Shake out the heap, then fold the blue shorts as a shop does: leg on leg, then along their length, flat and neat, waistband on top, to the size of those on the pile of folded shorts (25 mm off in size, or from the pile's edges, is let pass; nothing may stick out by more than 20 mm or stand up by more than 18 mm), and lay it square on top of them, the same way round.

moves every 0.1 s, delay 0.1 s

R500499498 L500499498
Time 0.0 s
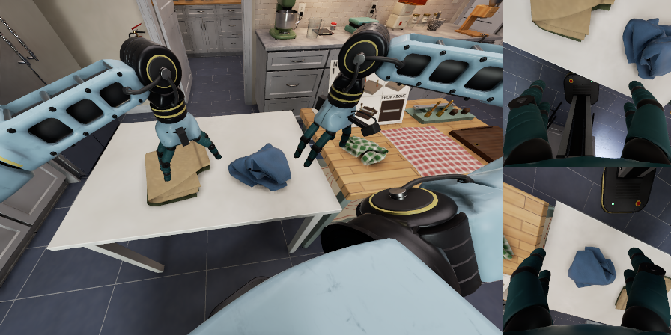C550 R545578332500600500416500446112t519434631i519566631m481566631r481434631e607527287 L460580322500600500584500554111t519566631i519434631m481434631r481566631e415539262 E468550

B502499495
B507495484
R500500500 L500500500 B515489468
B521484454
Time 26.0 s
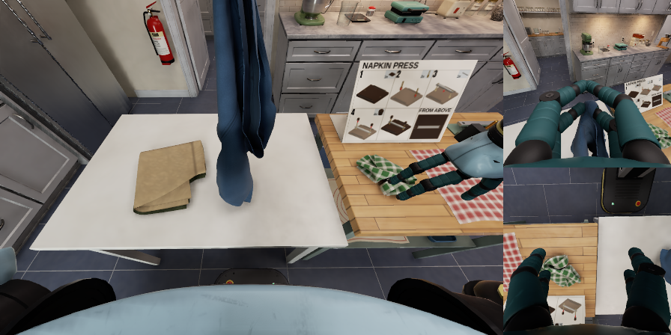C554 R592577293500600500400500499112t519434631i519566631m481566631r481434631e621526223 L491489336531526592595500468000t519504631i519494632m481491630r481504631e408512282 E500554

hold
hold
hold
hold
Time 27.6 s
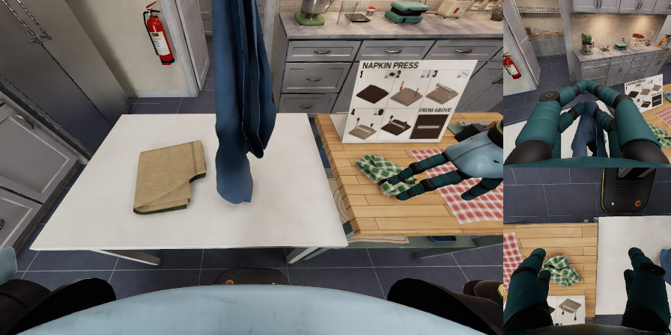C554 R592577293500600500400500499112t519434631i519566631m481566631r481434631e621526223 L491489336531526592595500468000t519504631i519494632m481491630r481504631e408512282 E500554

hold
hold
hold
hold
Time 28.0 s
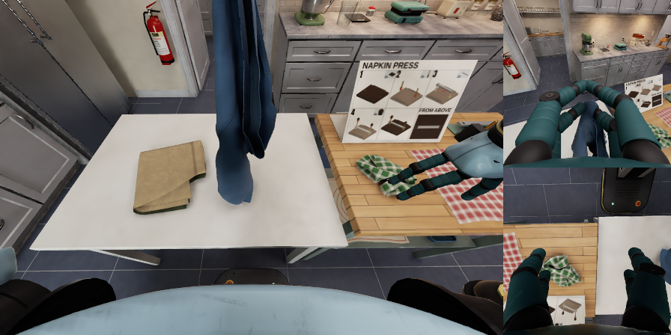C554 R592577293500600500400500499112t519434631i519566631m481566631r481434631e621526223 L491489336531526592595500468000t519504631i519494632m481491630r481504631e408512282 E500554

hold
hold
hold
hold
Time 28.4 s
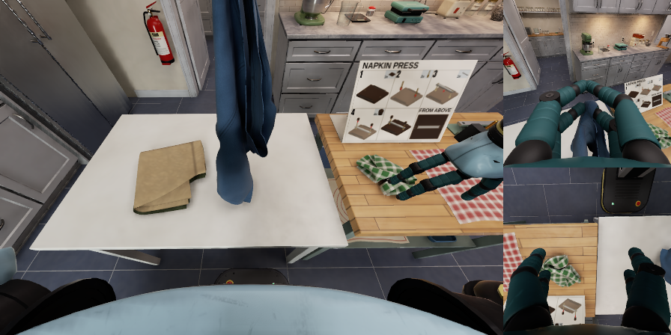C554 R592577293500600500400500499112t519434631i519566631m481566631r481434631e621526223 L491489336531526592595500468000t519504631i519494632m481491630r481504631e408512282 E500554

hold
hold
hold
hold
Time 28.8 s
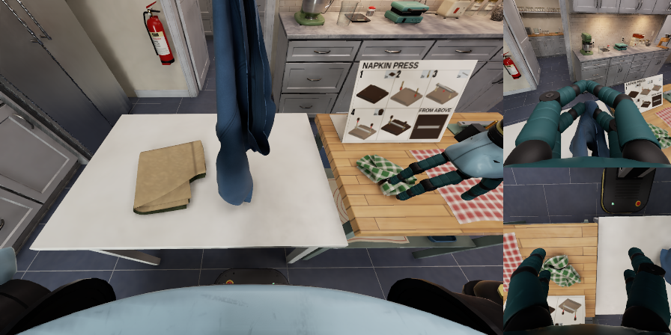C554 R592577293500600500400500499112t519434631i519566631m481566631r481434631e621526223 L491489336531526592595500468000t519504631i519494632m481491630r481504631e408512282 E500554

hold
hold
hold
hold
hold
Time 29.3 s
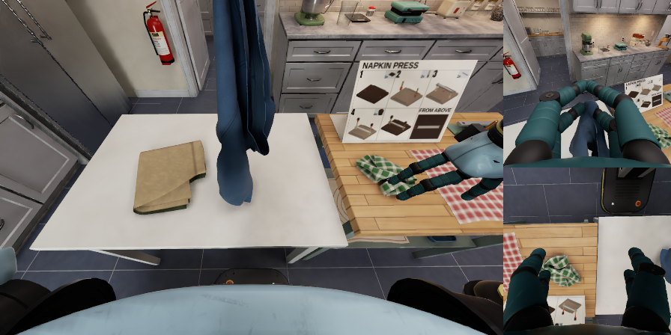C554 R592577293500600500400500499112t519434631i519566631m481566631r481434631e621526223 L491489336531526592595500468000t519504631i519494632m481491630r481504631e408512282 E500554

hold
hold
hold
hold
